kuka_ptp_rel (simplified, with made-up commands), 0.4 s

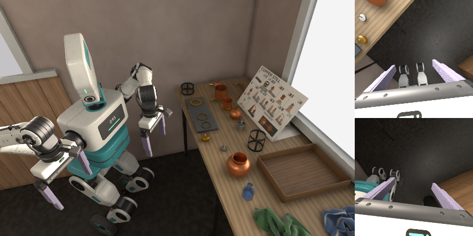R joints 13 139 9 93 142 -106 9, 298 -412 299, 0 0 -100, 0 -100 0, 128. L joints 136 -10 -111 52 -38 98 -122, 433 -76 233, 0 0 -100, 0 -100 0, 128. Torso joints 198. Base. Camera 811 -660 914, -32 71 -62, 93 37 -6

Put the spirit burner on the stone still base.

R: PTP_REL {A1 0.12, A2 0.03, A3 0.02, A4 0.10, A5 0.06, A6 0.01, A7 0.09}
L: PTP_REL {A1 0.18, A2 0.22, A3 0.06, A4 0.32, A5 0.01, A6 -0.03, A7 0.08}
SET_base({forward 77.3, left 8.2, turn_left 12.29})
